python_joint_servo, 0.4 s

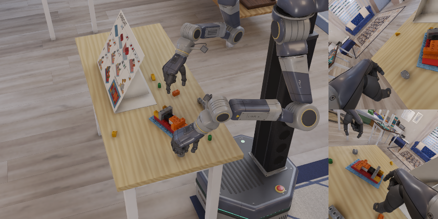R joints -48 -17 30 124 14 -68 2, 362 -111 104, 1 15 -99, 93 36 7, 49, tips 15 3 124, 15 90 125, 6 44 75, -10 40 66, -21 39 60. L joints 79 30 -82 100 41 -67 -11, 469 224 89, -3 -3 -100, -94 34 2, 28, tips 15 -17 124, 15 -76 125, 6 -43 74, -10 -40 66, -21 -39 60. Torso joints 569. Base. Camera 861 1092 1111, -26 -71 -66, -93 36 -2
right.servo_j([-0.831, -0.303, 0.519, 2.157, 0.252, -1.180, 0.038])
right.gripper.move(0.049)
right.move_thumb(0.015, 0.003, 0.124)
right.move_index(0.015, 0.090, 0.125)
right.move_middle(0.006, 0.044, 0.075)
right.move_ring(-0.010, 0.040, 0.066)
right.move_little(-0.021, 0.039, 0.060)
left.servo_j([1.382, 0.531, -1.438, 1.740, 0.710, -1.172, -0.187])
left.gripper.move(0.028)
left.move_thumb(0.015, -0.017, 0.124)
left.move_index(0.015, -0.076, 0.125)
left.move_middle(0.006, -0.043, 0.074)
left.move_ring(-0.010, -0.040, 0.066)
left.move_little(-0.021, -0.039, 0.060)
torso.move(0.569)
base.move(0.000, 0.000, 0.000)

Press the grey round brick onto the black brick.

right.servo_j([-0.714, -0.448, 0.917, 2.115, 0.918, -1.225, -0.440])
right.move_thumb(0.015, 0.003, 0.125)
right.move_ring(-0.010, 0.041, 0.067)
left.servo_j([1.440, 0.393, -1.627, 1.762, 0.504, -1.082, -0.148])
left.move_thumb(0.014, -0.017, 0.124)
left.move_index(0.015, -0.077, 0.125)
left.move_middle(0.007, -0.044, 0.074)
left.move_little(-0.022, -0.039, 0.059)
